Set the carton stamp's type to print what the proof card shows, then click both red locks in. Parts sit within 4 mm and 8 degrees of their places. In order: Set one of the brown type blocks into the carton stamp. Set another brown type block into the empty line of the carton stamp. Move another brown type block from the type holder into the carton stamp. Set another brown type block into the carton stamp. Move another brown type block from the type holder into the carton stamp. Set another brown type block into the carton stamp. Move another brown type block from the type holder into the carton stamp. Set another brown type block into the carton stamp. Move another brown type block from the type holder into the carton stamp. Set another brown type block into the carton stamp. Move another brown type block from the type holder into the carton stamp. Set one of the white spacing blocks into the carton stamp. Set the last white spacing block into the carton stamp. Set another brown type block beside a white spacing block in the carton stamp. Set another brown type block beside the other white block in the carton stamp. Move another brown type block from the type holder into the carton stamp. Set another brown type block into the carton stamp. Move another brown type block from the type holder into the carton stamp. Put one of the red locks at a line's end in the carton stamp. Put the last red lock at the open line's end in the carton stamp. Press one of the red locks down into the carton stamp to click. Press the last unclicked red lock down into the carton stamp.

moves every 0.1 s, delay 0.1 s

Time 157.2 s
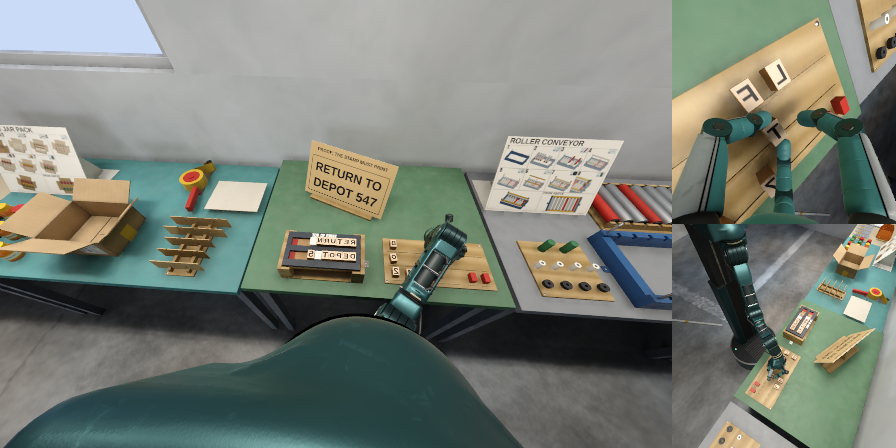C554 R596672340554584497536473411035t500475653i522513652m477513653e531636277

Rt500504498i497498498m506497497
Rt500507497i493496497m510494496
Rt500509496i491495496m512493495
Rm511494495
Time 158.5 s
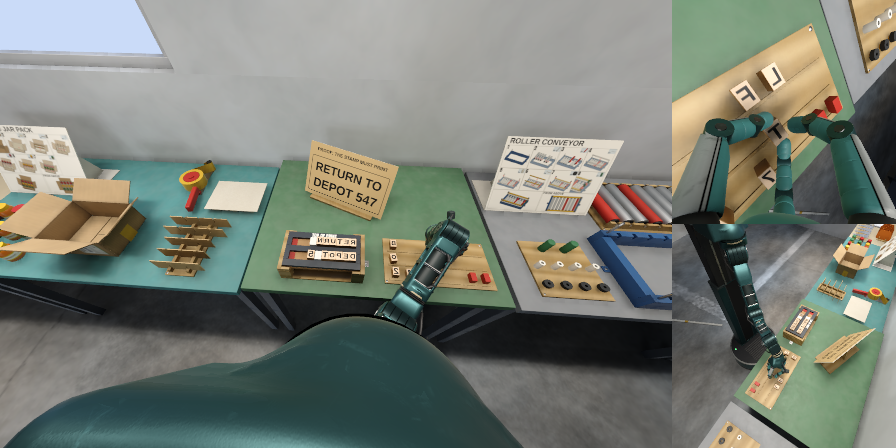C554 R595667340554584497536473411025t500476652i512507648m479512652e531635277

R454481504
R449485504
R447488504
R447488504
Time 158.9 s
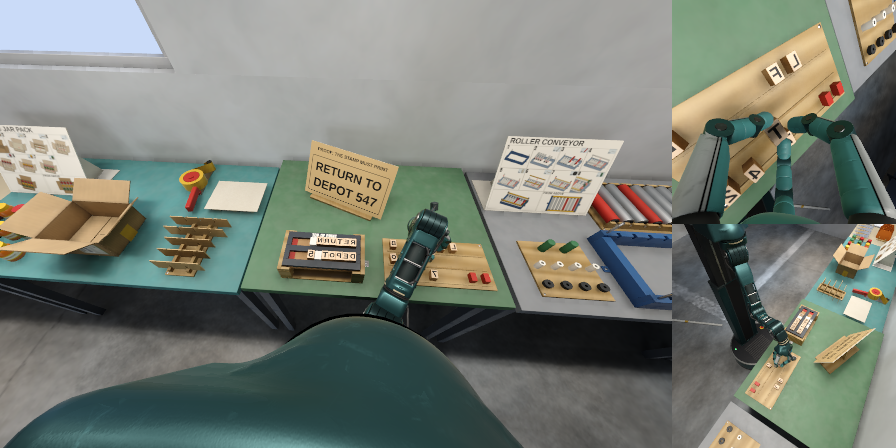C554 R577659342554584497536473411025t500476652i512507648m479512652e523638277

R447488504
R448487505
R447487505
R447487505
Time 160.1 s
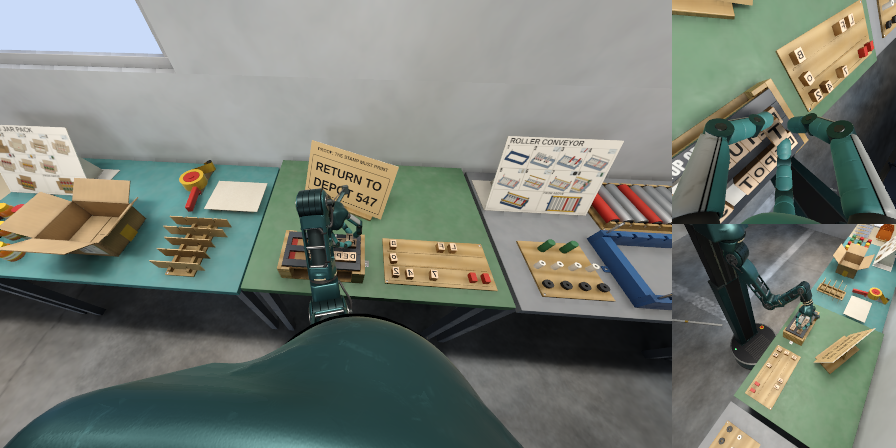C554 R509647347555584496536472411025t500476652i512507648m479512652e494637284

R445500505
R447500505
R450500504
R461504503
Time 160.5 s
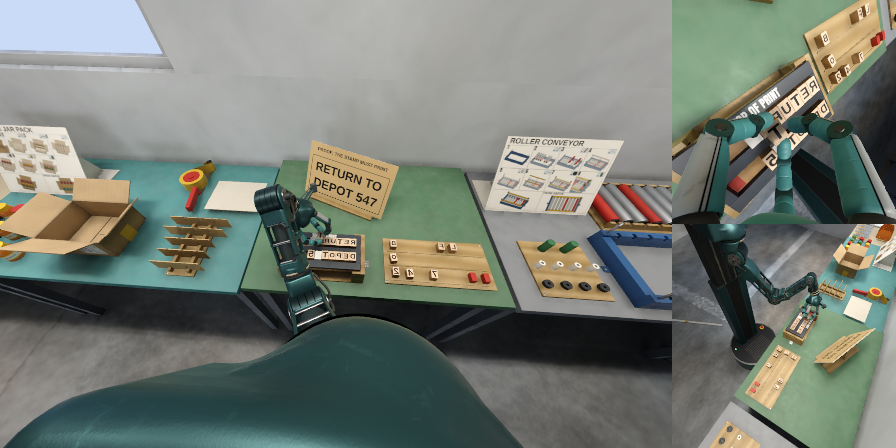C554 R486647349555584496535472411025t500476652i512507648m479512652e483633287

R479512502
R493514500
hold
hold
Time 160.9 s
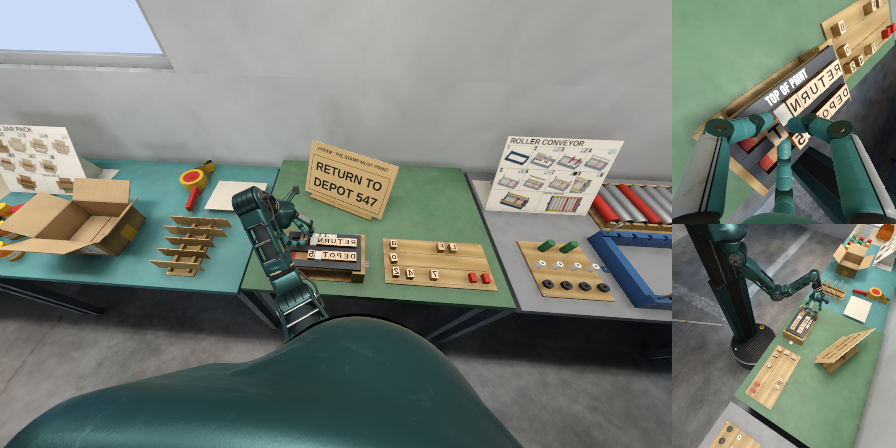C554 R475651350555584496535472411025t500476652i512507648m479512652e478631287

hold
hold
R501501500
R502503500501500501500
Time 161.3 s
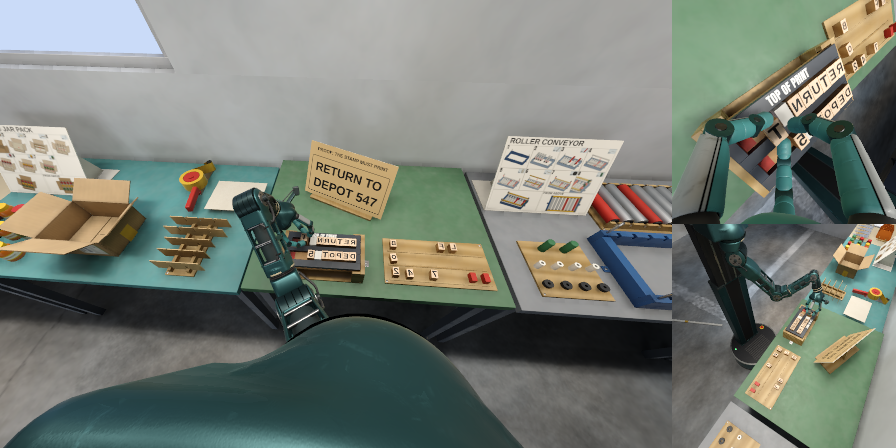C554 R475651350554584496536472411025t500476652i512507648m479512652e478631287

R503504500
R502505500
R501505500
R501506500
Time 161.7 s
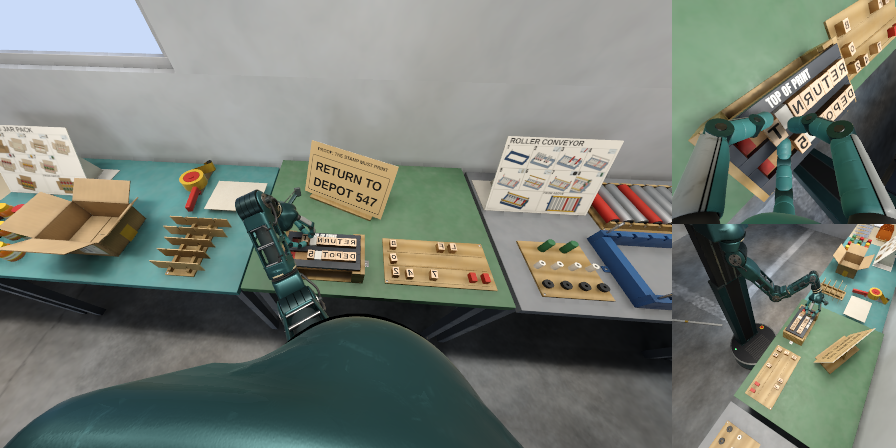C554 R476653350554584497536474410025t500476652i512507648m479512652e479632286

R502505500
R502505500
R502503500
hold
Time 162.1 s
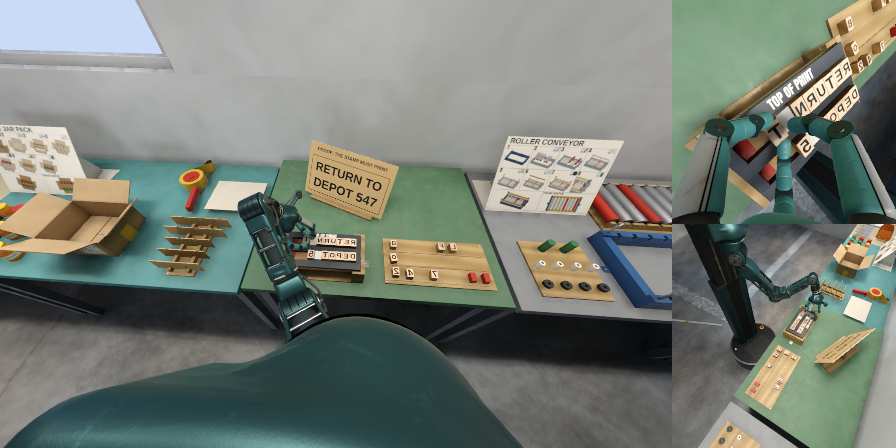C554 R476655350554584497536473410025t500476652i512507648m479512652e480633285

R501500500
hold
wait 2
Rt500505498m505497498
Rt500501500m501500500
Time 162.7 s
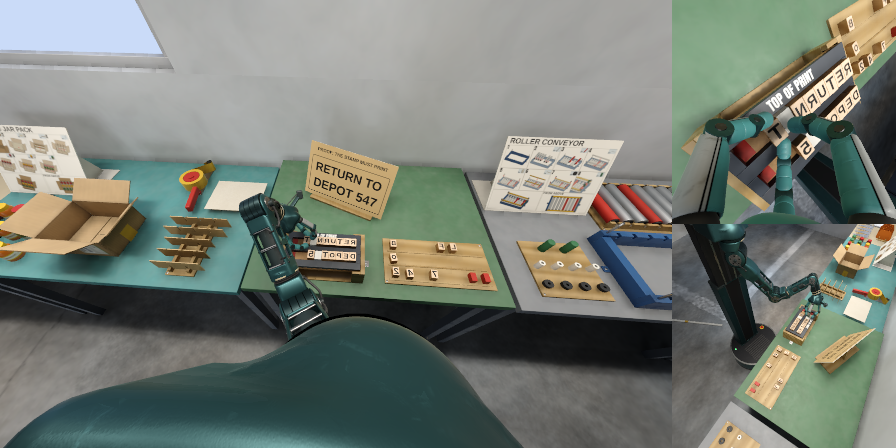C554 R477656350554584497536474410025t500476652i512507648m479512652e480633285

Rt500499500i501501500m499500500
Rt500498500i502501500m499501500
Rt500498500i503502501m499501500
Rt500497500m498501500
Ri502501500
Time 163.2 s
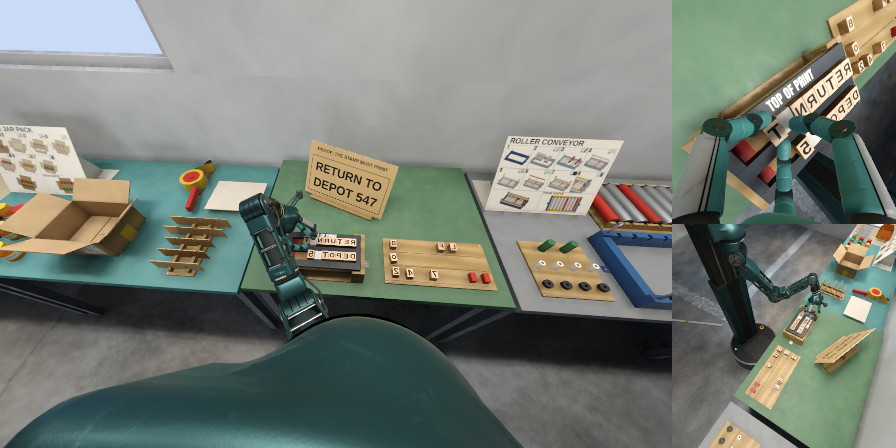C554 R477656350554584497536474410030t500474652i514508648m476514652e480633285

Rt500497500
Rm500500499
Rt500498500m501500500
hold
R501499500
R501495500
R501487500i503502501
R510483498t500501500i506503503m499500500
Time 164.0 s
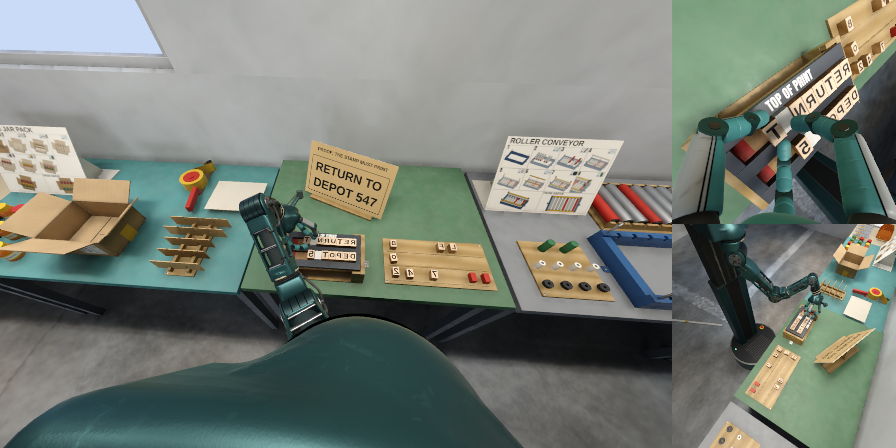C554 R477655350554584497536474410033t500471652i515509648m476514652e480633285

R526485493500499500500i507504503
R541491489i506503503
R550496487i504502502
R553499487
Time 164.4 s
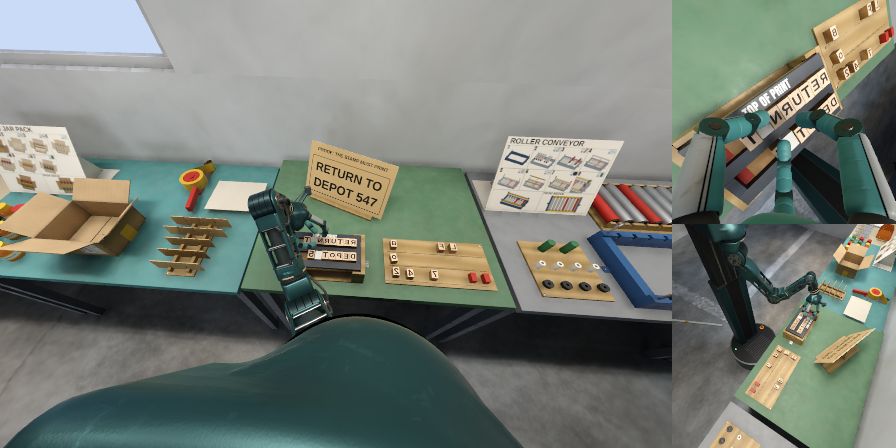C554 R487649347554584498537474411038t500472652i522513651m476514652e485634284

R553500487499500499500
R552500487
R552500487
R553501487500499499500
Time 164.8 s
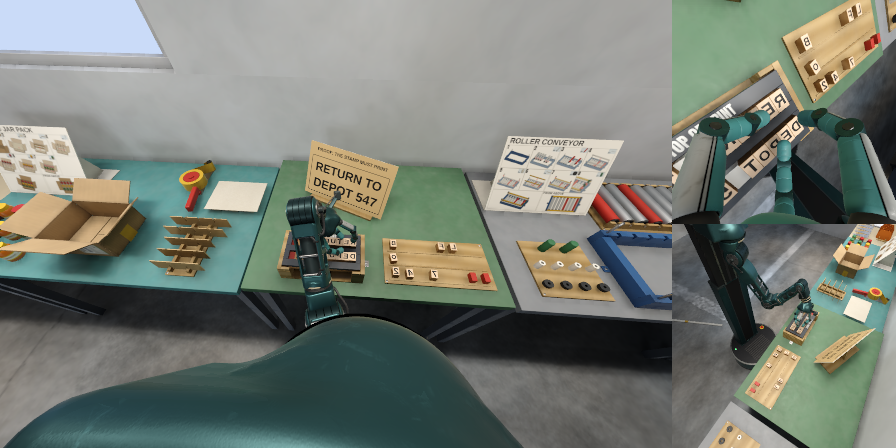C554 R509649342554584497537473411039t500472652i524514652m475514652e495639279

R553503486i501501500
R551508486
R550513487
R549518488
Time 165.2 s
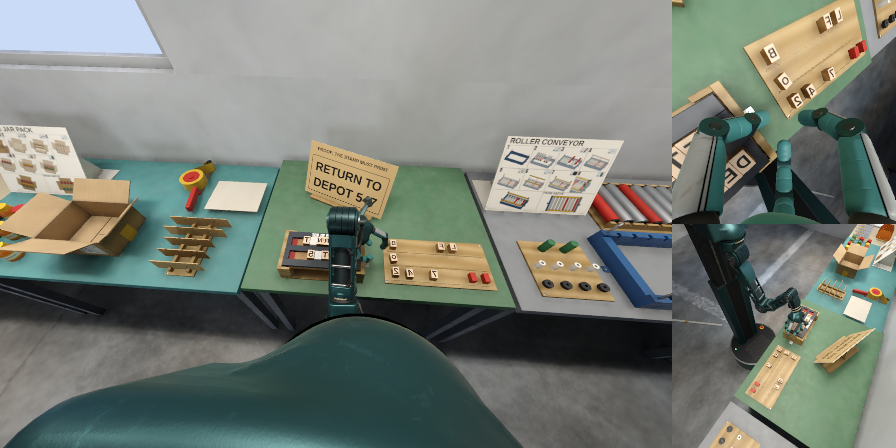C554 R531650336554584498538473411040t500472652i525514652m475514652e504642273

R548522488500499500500
R546523489
R544521489
R536519491
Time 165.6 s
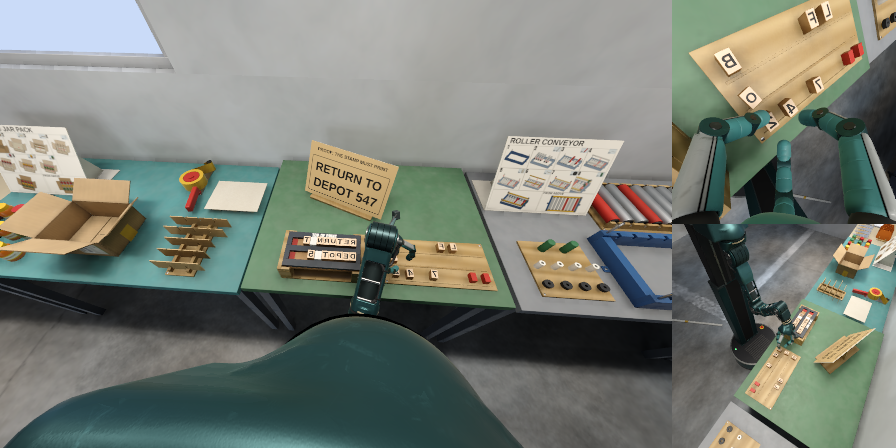C554 R552659331554584498539473412040t500472652i525514652m475514652e511644266

R523517494
R511513497
hold
hold
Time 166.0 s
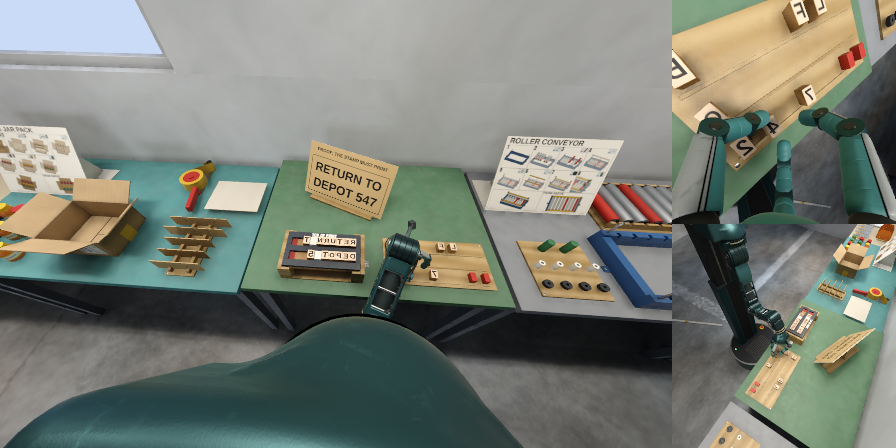C554 R562666329554584498539473412040t500472652i525514652m475514652e512645262

hold
R501504499500499500500
R503509498
R503511497499499499500
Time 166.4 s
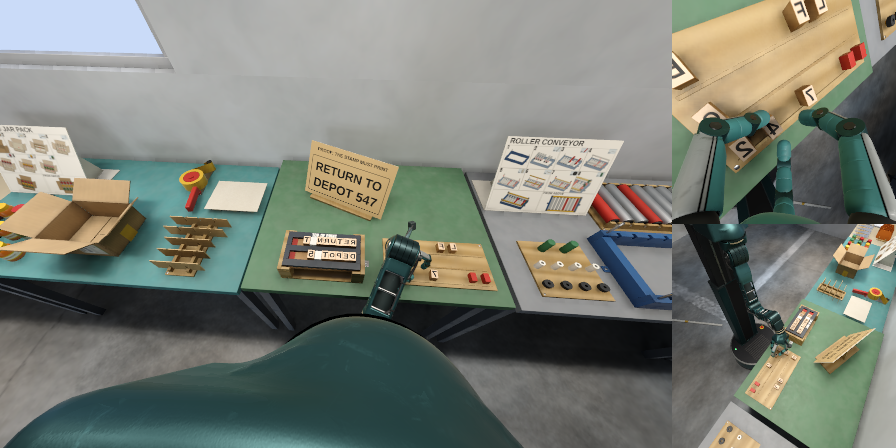C554 R563667328554584499539473412040t500472652i525514652m475514652e512645262

R501510499
R500509500
R500506500
hold
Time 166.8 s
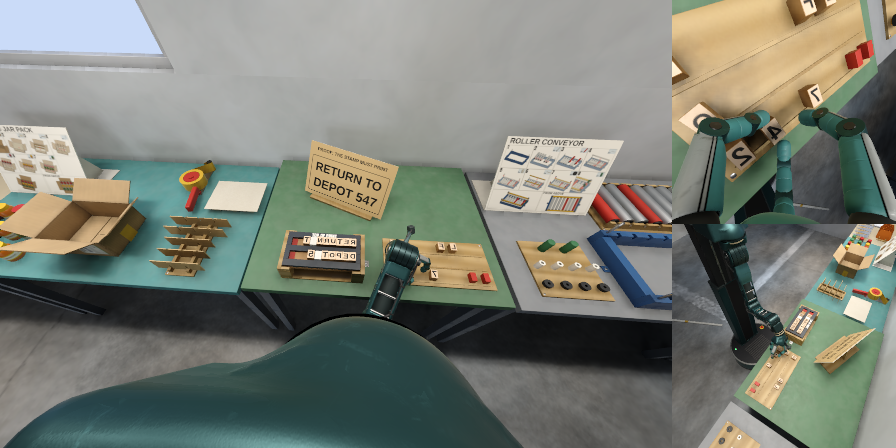C554 R564671328555584498539472412040t500472652i525514652m475514652e512646260

hold
hold
Rt500504500i496498500m504497500
hold
Rt500504500i496498500m504497500
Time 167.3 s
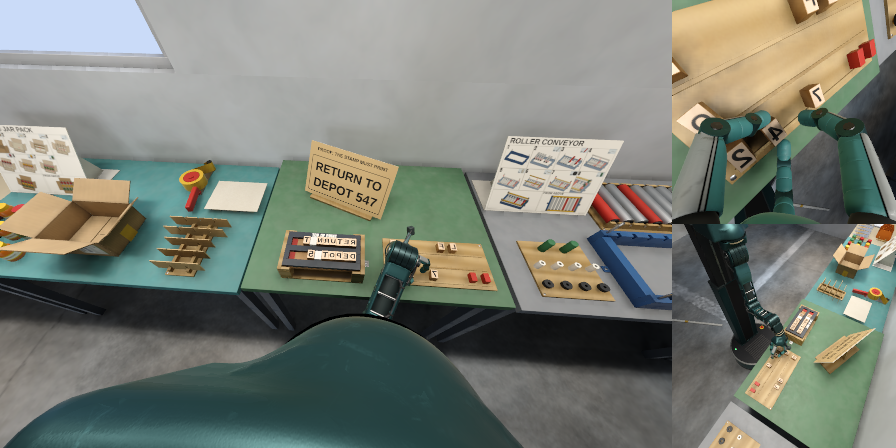C554 R564672328555584498540472412036t500474652i523513652m477513653e511646259

Rt500501500i498499499m502499499
Rt500504498i495497498m506496497
Rt500507497i492495496m510494495
Rt500508496i492495496m511494495
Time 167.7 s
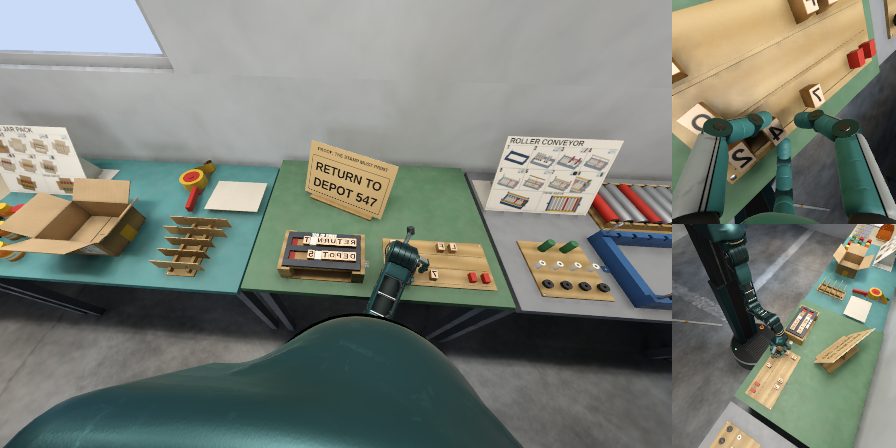C554 R564672328555584498540472412031t500475652i519511651m479512652e511646259

Rt500509497i494496497
Ri497498499
hold
R500495500
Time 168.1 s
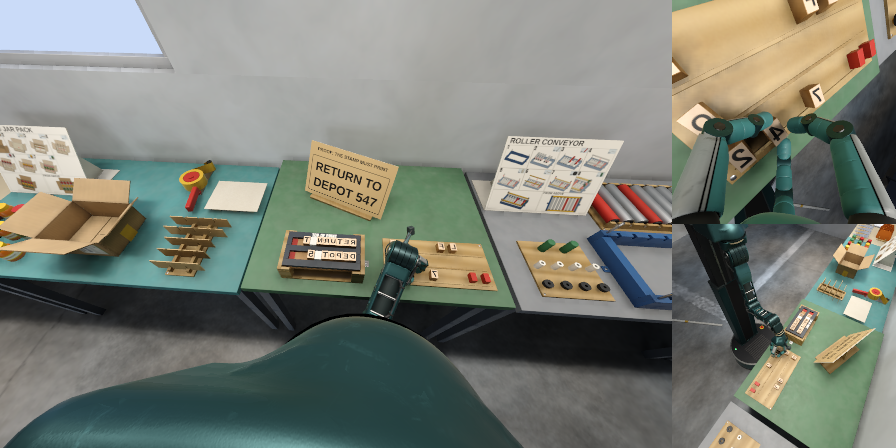C554 R564672328555584498540472412024t500476652i511507648m479512652e511646259

R500486500
R492476501
R479471502
R465470504
